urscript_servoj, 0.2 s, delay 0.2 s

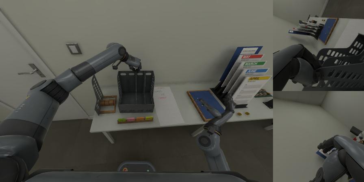R joints -42 13 8 125 -115 -33 -148, 412 -393 374, 99 3 15, -1 -95 30, 96, tips 17 -13 122, 29 106 123, 6 107 125, -18 107 121. L joints 66 39 -51 81 89 -57 -57, 695 11 343, 42 -9 -90, 9 99 -5, 0, tips 17 -41 123, 24 -55 124, 6 -53 125, -14 -43 57. Torso joints 750. Base. Head 1 48. Camera 129 1 743, 67 1 -74, 1 -100 0
servoj([-0.7367, 0.2279, 0.1342, 2.1739, -2.0013, -0.5756, -2.5821]) # right
rq_move(0) # right
set_thumb([0.017, -0.013, 0.122]) # right
set_index([0.029, 0.106, 0.123]) # right
set_middle([0.006, 0.107, 0.125]) # right
set_ring([-0.018, 0.107, 0.121]) # right
servoj([1.1584, 0.6829, -0.8883, 1.4178, 1.5567, -0.9933, -0.9951]) # left
rq_move(255) # left
set_thumb([0.017, -0.041, 0.123]) # left
set_index([0.024, -0.055, 0.124]) # left
set_middle([0.006, -0.053, 0.125]) # left
set_ring([-0.014, -0.043, 0.057]) # left
set_torso([0.750])
set_base([0.000, 0.000, 0.0000])
set_head([0.0099, 0.8364])

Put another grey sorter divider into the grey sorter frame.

servoj([-0.7379, 0.2275, 0.1352, 2.1765, -2.0000, -0.5745, -2.5829]) # right
servoj([1.0876, 0.6478, -0.9438, 1.3743, 1.5346, -0.8984, -1.0615]) # left
set_thumb([0.022, -0.072, 0.108]) # left
set_index([0.023, -0.039, 0.116]) # left
set_middle([0.006, -0.037, 0.116]) # left
set_ring([-0.013, -0.043, 0.057]) # left
set_base([0.000, 0.000, 0.0003])
